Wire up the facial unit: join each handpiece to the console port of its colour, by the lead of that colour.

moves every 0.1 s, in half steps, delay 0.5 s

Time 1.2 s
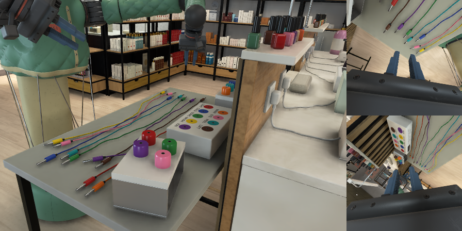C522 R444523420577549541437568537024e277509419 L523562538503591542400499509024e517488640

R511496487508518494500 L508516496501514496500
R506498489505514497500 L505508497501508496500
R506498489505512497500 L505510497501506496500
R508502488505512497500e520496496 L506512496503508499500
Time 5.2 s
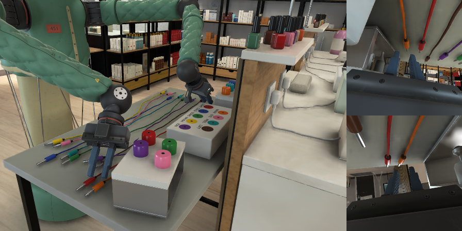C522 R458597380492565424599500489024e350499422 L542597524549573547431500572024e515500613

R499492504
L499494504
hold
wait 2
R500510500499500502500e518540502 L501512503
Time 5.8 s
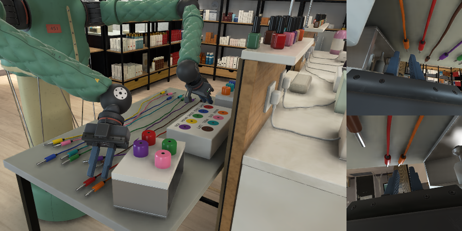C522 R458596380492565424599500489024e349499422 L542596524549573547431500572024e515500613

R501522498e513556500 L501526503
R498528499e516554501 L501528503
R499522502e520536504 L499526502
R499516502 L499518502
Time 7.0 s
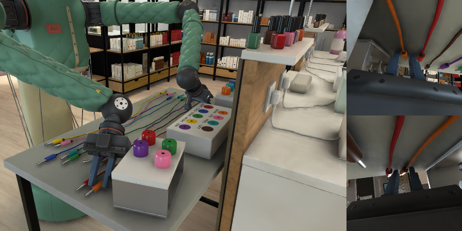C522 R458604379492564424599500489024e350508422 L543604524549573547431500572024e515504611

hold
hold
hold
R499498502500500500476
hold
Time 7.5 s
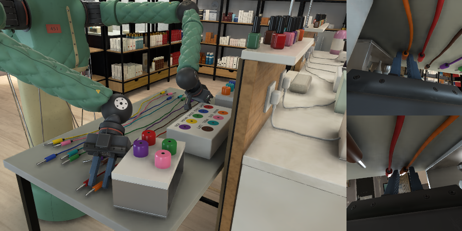C522 R458604379492564424599500489024e350508422 L543604524550573548431500572012e515504611

hold
R497496501 L499498502
R497486501 L499488502
R498472506 L499476502497500501500
R502452521507500492500 L501460503487498500500
R507436542514500481500 L501450503477496501500
R525420567519502473500e482480496 L504442501466492502500e509484545
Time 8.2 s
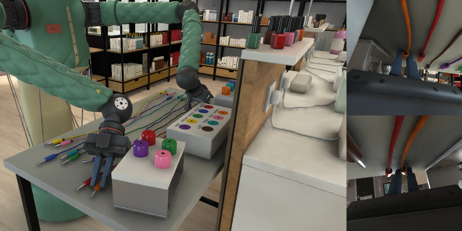C522 R458603379492564424599500489012e350508422 L543604524550573548431500572012e515504611

R544412586526506466500e492482499 L505440497458490499500e509490556
R561414593530508459500e502494501 L506438496451486497500e510498568
R570424596532512452500e506504502 L506438496445482495500e509502576
R578432597531516449500e518512504 L504432495443480494500e507502578
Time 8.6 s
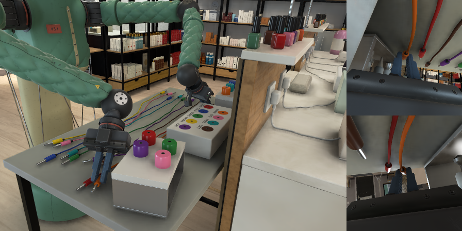C522 R459597382495567426599496489012e344504420 L543598523549576543430504572012e516501617

R585438596531518449500e530520505 L501432496443478494500e504508573
R591446596531520449500e543526510 L504434493442474496500e502510566
R595454596532522452500e551532512 L509436490444474499500
R600462595536524455500e568540518 L513438487446472504500
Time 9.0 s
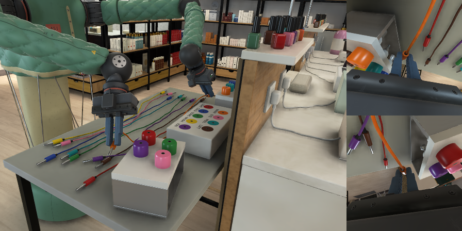C522 R469579401512579440594472481012e340499420 L544585523547586520424528559012e518497635

R602470594538526460500e577542523 L515442486447470508500
R603476592541528465500e585542529 L518448485450470513500
R605480592544530468500e593546536 L518450483452470520500
R602488587548530475500e594548541 L518458483454470527500
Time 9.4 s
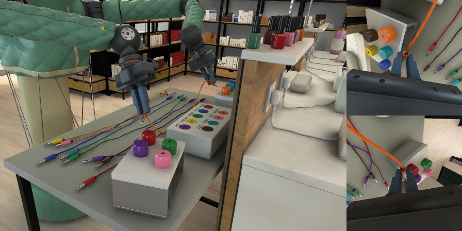C522 R488566421536582456573446459012e346503421 L545571521549586491418550527012e518497652

R599492584550526480500e595546545 L519458481457474530500
R593502578549522486500 L516472482461480531500e501532511
R583506569545518489500 L514480481465486531500
R577508562544514489500 L514482483467488529500
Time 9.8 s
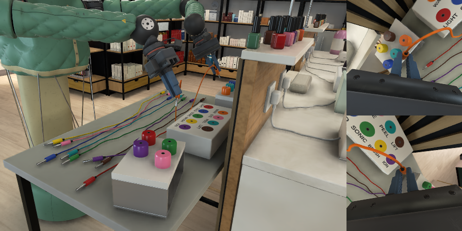C522 R511561442552581471545445429012e362510426 L549559518547583469412546488012e518501662

R561524551538510491500 L511502487472492522500
R550528539530506493500 L511508487473496504500
R537534529521504492500 L507520490478498489500
R517540518512502495500 L501534496487498487500
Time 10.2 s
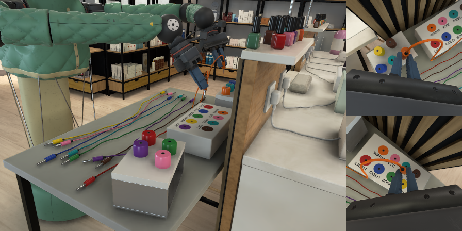C522 R533560460558581491524472407012e379517435 L554552513535580451409516461012e517506667

R501540504 L496540499
R496532501501500498500 L496532501e502518486
R496520499 L496520501e503506484
R496508499 Le503504484
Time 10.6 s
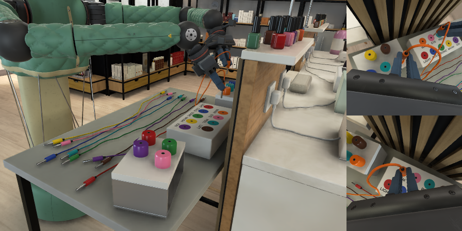C522 R547566471562578508516497401012e388529442 L557554511530571437411498455012e517513671

L496500499
L498498499
hold
hold
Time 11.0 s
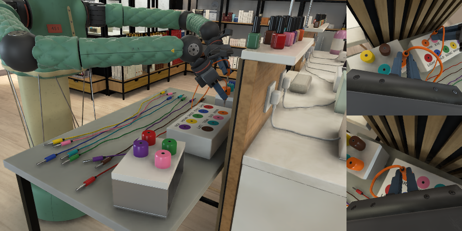C522 R549574472564576510515500401012e388534443 L557561510533568434411500455012e517516672

hold
L494496498
R494496498
hold
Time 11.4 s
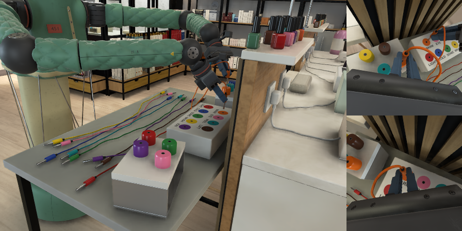C522 R549575472564576510516500401012e388534443 L557562510533568434411500455012e517516671

hold
hold
R497504501 L496502499
R498512499 L494510498
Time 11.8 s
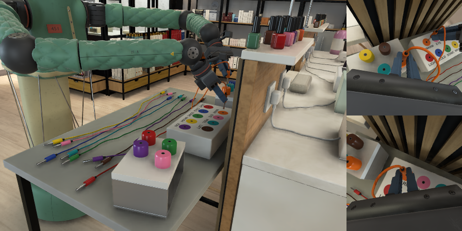C522 R549575472564576510515500401012e388534443 L557562510533568434411500455012e517516671

R498518499 L494518498
R498520499 L496518499
R496512501 L498510499
hold
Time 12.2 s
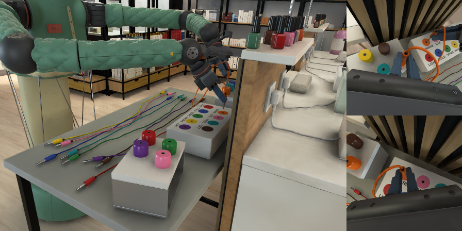C522 R548576472564576510515500401012e388534443 L557563510533568434411500455012e517517671

hold
hold
R497508501e517506514 L496506501
R496520501 L496518501
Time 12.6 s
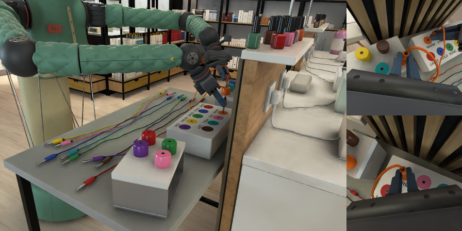C522 R549580471564576510515500401012e388537443 L557567510533568434411500455012e517518671

R496524501502500501500 L496526499
R496528501 L496530499
R496526501 L496528501
R497524501 L496526501
R497516501 L496518501
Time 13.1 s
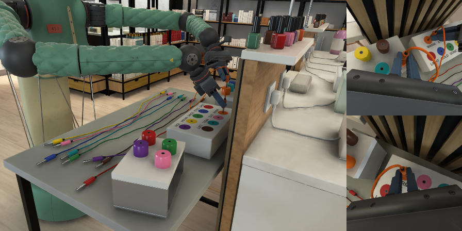C522 R549582471564576510515499401012e388537443 L557568510533568434411500455012e517519671

hold
hold
R497506501 L496504499
R497496501 L496496499
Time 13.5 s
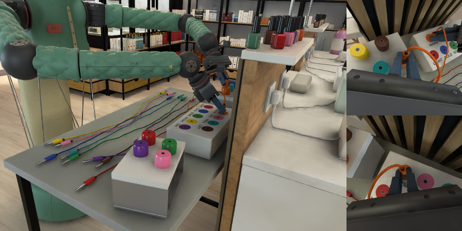C522 R548586471565575510515500401012e387540444 L557572510534567434411500454012e517522671

R497494501 L496494501
hold
hold
R496496501499500502512 L496496501500500500512
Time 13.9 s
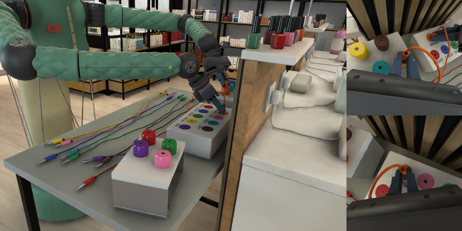C522 R548586471565575510515500401012e388540444 L557572510534566433411500454012e517522670

R496498501
L496498501
L496496501
R494492500 L494492504
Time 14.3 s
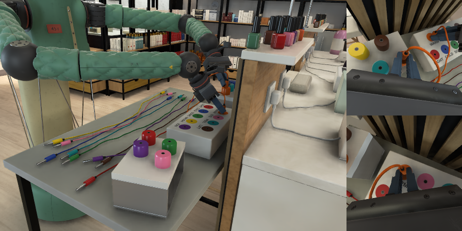C522 R548586471564576510515500401012e387540444 L557573510533568434411500455012e517522670

R486484498 L491486510
R472466495 L484472524e498486512
R459452491 L478460537503502499500e496480520
R445450480499494508500 L473460538511510504500
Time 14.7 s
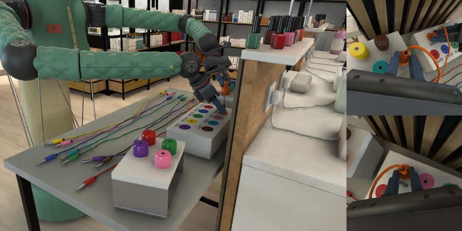C522 R548586471564576510515500401024e388539444 L557573510533568434411500455024e517522670

R435456467497488516500 L474474536522520509500
R427468452496482524500 L474488529532528512500
R420470436492476531500 L474496527539532515500
R411474425488472538500 L474506523546536515500
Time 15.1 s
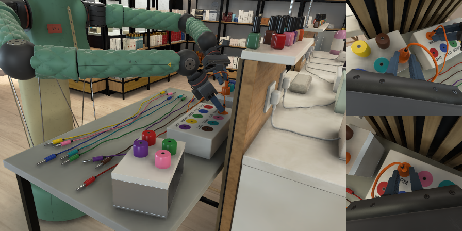C522 R545582471564577510515500401024e383536440 L555569514533568434411500455024e516518676

R404480421487470542500e497456491 L474510521549536510500
R400484413482468543500e498454493 L475516519551536506500e514482418
R395488403477466545500e499460497 L474522517552536502500e512476409
R393494403475466546500e502458501 L475522513551536498500e510478402
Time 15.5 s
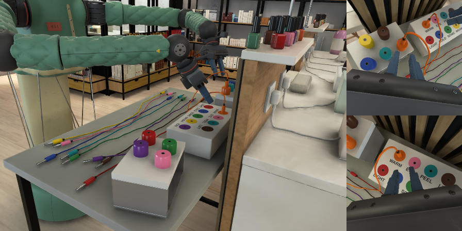C522 R528572460548587514528500404024e375528434 L549565522515583447404500473024e516512676

R389506399471466545500e499466497 L475534511552536496500e508488397
R392512398468466542500e495472496 L479536508551536491500e504490396
R393518396464466541500e485476495 L481538507550536487500e501490393
R390526398461466538500e480484491 L482540505550536482500e497492390
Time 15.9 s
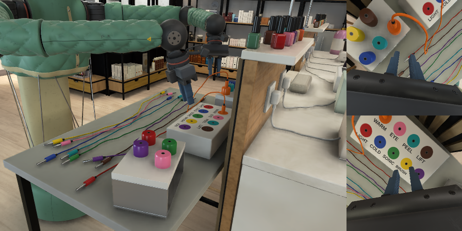C522 R510570444520597510547499412024e370518430 L545568526501597475400500497024e518506662

R395532403459468535500e474488490 L482538503548536480500e494496395
R398538406459472531500e470494488 L483538501545536479500e491498398
R400544411460472527500e468502488 L485538500543538476500e488500400
R414546420463476524500e474510490 L490534499540536473500e486504407
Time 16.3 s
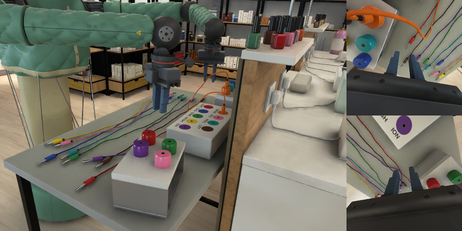C522 R487572422488599489568500427024e364510427 L540576528504599512403500525024e519502644

R430548431464482520500e487516494 L490534499536534472500e484506413
R454550447470486516500e510524503 L492532499529528476500e485510422
R475546460477492514500 L494528500523522482500
R490532480487496508500 L497522501512512489500
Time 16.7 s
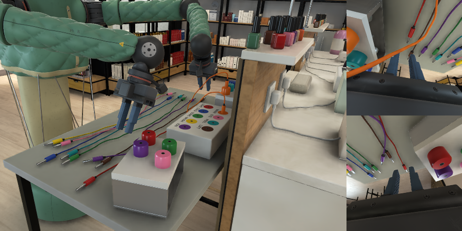C522 R462582399471583452585499447024e353506423 L537586529529585544416500554024e517499626

R497518495 L499518504
R499506504
hold
L499498502
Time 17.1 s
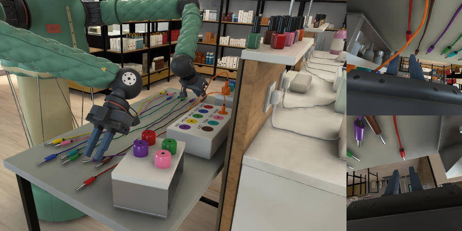C522 R451592387468568434590500457024e350508422 L535593528551568553428500570024e514499612

hold
L499498502
hold
R501496504
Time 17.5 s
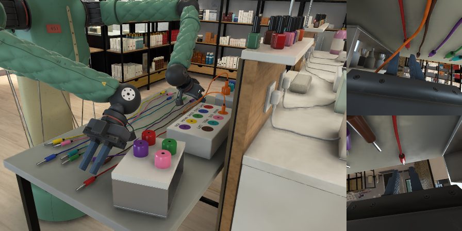C522 R450596385467564431590500457024e350510422 L535596528555564553431500572024e514500611

R503496505 L503498505
R503496505
L501498504
hold
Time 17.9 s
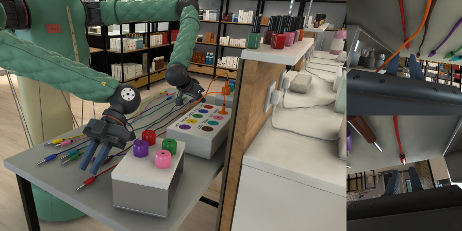C522 R450596385467564431590500457024e351510422 L535596528555564553431500572024e514500611

hold
R500510500 L496508501
R499522497498502499500 L494520498
R498526499 L496526499
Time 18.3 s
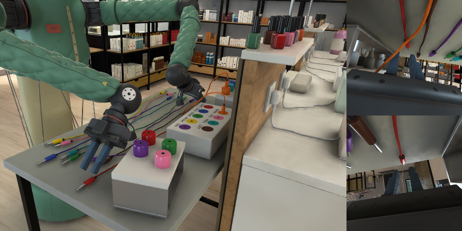C522 R451596385467564431590500457024e351510422 L535596528555564553431500572024e514500611

R499522502 L497524501
R499516502 L499518504
R499510502 L499510504
hold
R499498504
